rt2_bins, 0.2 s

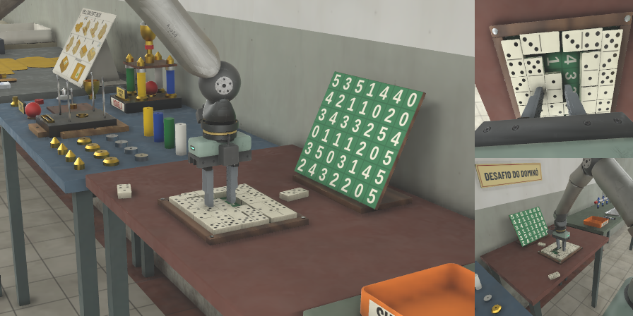R 563 -166 33, 0 0 -100, 100 1 0, 36. Base. Camera -4 -1276 475, 46 84 -28, 88 -48 0

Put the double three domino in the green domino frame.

0 128 128 131 128 128 128 158 128 128 128
